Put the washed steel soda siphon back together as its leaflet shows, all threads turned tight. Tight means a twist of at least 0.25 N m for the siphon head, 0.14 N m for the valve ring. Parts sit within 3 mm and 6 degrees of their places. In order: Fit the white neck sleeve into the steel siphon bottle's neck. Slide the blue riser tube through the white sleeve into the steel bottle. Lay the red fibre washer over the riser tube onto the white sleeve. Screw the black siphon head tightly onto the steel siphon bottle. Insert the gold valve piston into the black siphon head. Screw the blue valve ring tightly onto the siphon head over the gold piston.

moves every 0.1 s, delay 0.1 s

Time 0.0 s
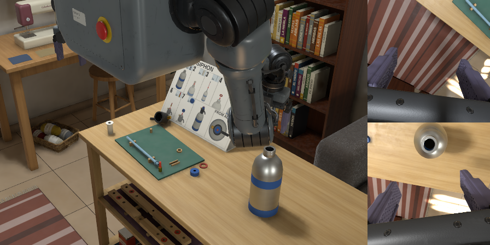C531 R563680543498600507587505450094e538632464 L397672644500600502589501455094e391547591

hold
B500502497
B500508489
B499516479
B499524468
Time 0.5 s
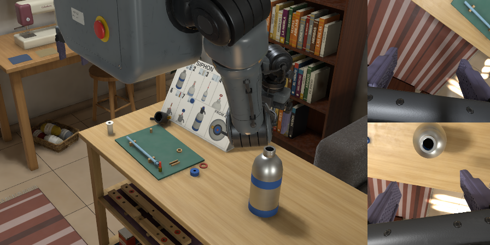C531 R563680543499600507585505447094e536632464 L400672649500600502588501452094e393547596

B499531458
B500537449
B500543442
B500548435
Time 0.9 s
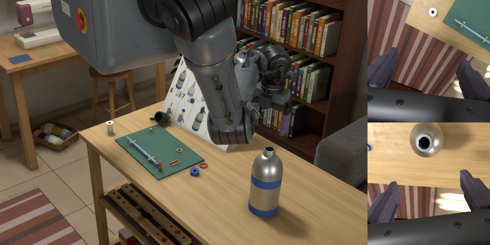C531 R563680541499600507578505437094e528632466 L415672667500600502581501441094e399547612

B500552430
B500555426
B501556423
B501557422
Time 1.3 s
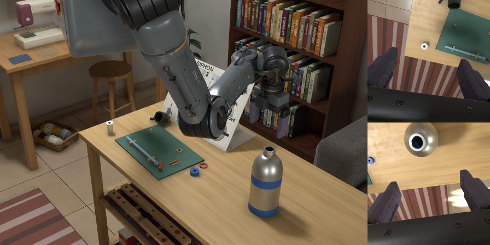C531 R563680539501600507560505420094e508632476 L450672698501600501564501423094e424547651

B501557422
B501556424
B501553428
B500549433
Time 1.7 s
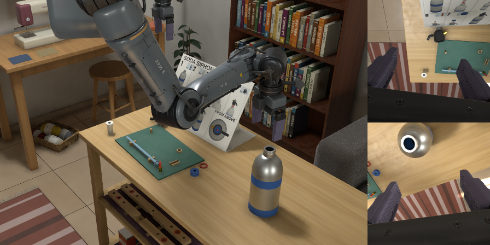C531 R562680536503600506539505408094e494632488 L489672717501600501544501410094e452547678

B500545439
B500540446
B500533454
B499526463
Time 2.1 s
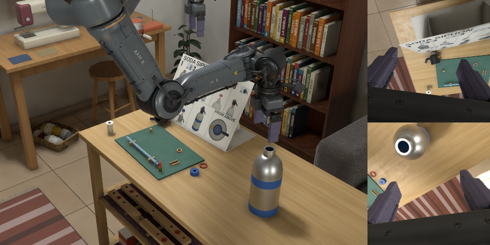C531 R561680535504600506525505403094e487632496 L517672725501600501530501404094e472547690

B499519473
B500512484
hold
hold
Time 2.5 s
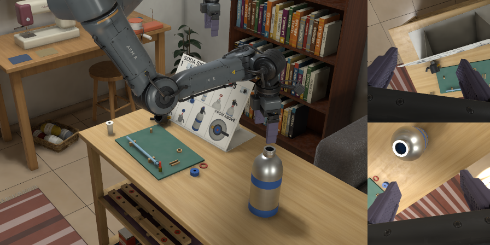C531 R561680534504600506518505402094e484632502 L530672726501600501523501403094e486547696

hold
hold
R500500500500499500500 L500500500500500500460
R499501499498491499500 L496502497
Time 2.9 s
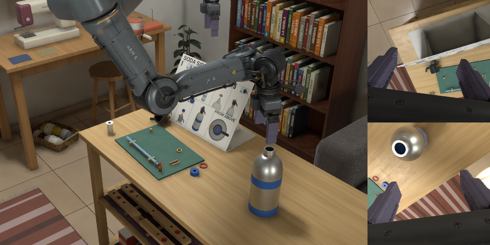C531 R561680534504600505519505402094e484632502 L530672726501600501523501403094e485547696

R499501498497481498500 L491505494
R498501498495471497500 L486508492
R499500497493462497500 L485511489
R499500496492456497500 L482514487501498499500
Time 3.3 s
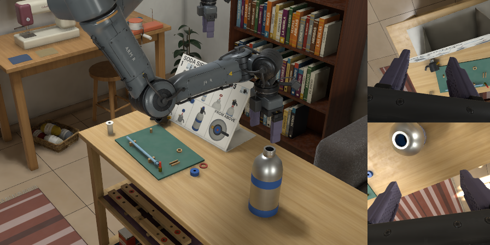C531 R560681533506600501551498414094e482633500 L525675723501600501523501403054e485546696

R499500496492454497500 L480517485501497498500
R498500497492453498500 L478520483502495497500
R500499497492453499500 L479521483502492495500
R500499497493453499500 L479521483503491494500
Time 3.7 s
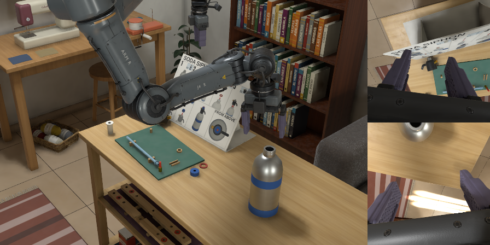C531 R560680532512599494597487478094e478635494 L516684716506600504531502405054e483545696

R499500497493453499500 L479521484504490495500
R499500497492453498500 L479522484504489495500
R500500498492453498500 L479521484504489494500
R500500499492453498500 L479520484504489494500
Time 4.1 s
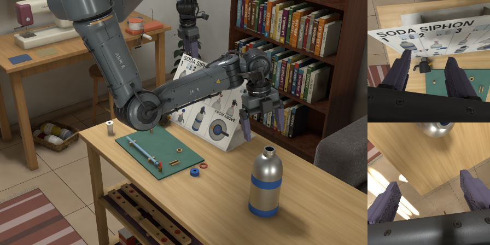C531 R560680530519598493586486549094e472637490 L506693708513599511546504411054e483550697

R500500499492453498500 L479519485505489494500
R500500499491454497500 L478519485505488494500
R500501499491454496500 L478518484505487494500
R499501500491454495500 L478517485506487494500
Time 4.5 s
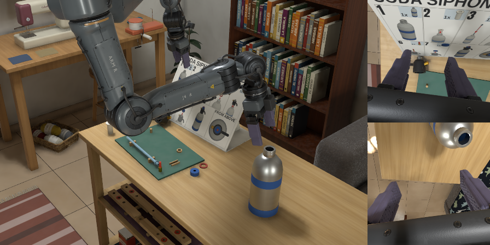C531 R560680530526596496540493591094e468638488 L498701702518596520560506420054e483556697

R499501500490454495500 L478515486506487494500
R499501500490454494500 L476514486506487495500
R500501500490455492500 L476513486507486495500
R499502501490455491500 L475513486507486495500
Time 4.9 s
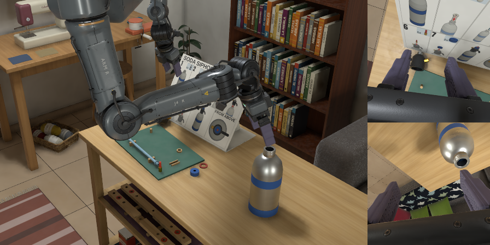C531 R559681531537593505462510592094e461640484 L487708695520591535578507437054e482570696

R500502501489456490500e498497478 L475511486507486495500
R500501502489457488500 L474509487508486495500
R500501501488457486500 L474509486508486496500
R498502502488458485500 L473507486507485496500
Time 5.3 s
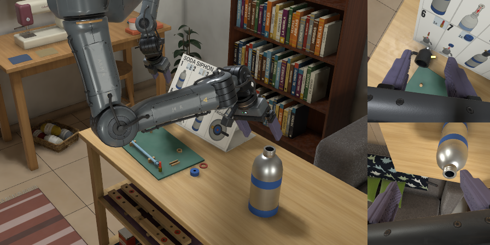C531 R559681531546587517418535546094e462637470 L475712689517585549590507456054e480583693

R499502502488459483500 L474505487507485496500
R499502502488460481500e510479455 L472504487508486497500
R499502502487461479500 L471504486508486497500
R498502503487463477500 L471502487507485497500
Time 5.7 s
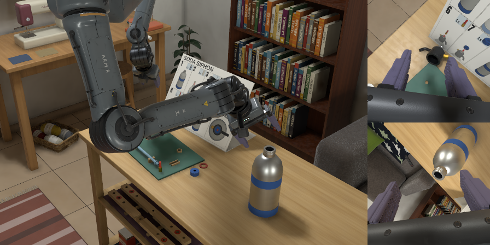C531 R558682532555578532422561484094e467628451 L463714683509578561597505478054e475593689

R499501503487465475500 L471500488507485498500
R499501503487466473500 L470499488508486499500
R498502502486468471500 L469499487507486499500
R498502502486471469500 L469499486507487499500
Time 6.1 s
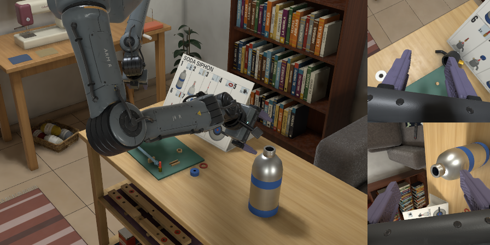C531 R557683533562562548472575440094e467621442 L450714678497571570600504501054e466600686

R497501503486472468500 L469499486507487499500
R497501502486475466500 L469499485506487499500
R497502502487477464500 L469499486506488500500
R496502504487480463500 L471499487506490500500
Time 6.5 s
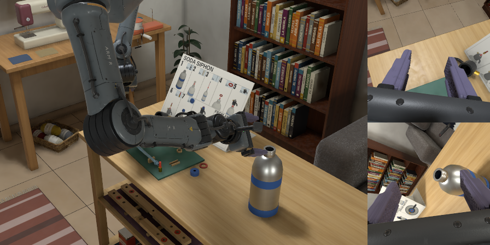C531 R556684535567540563534558426094e467619439 L436713671483564575598502520054e454605681

R497500503487483462500 L475501488505491500500
R497500503488487464500 L480503489503493500500
R497500501490490467500 L482503491502494500500
R497500501493493474500 L487503493502496500500
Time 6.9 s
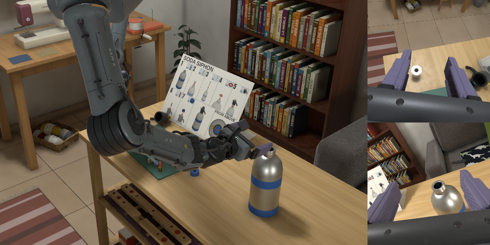C531 R555684536568518571568520430094e468621442 L427714667475560576595500531054e448608677

R498500500496496482500 L491502495501498500500
R499500501498499491500 L496502497500499500500
hold
L500500499
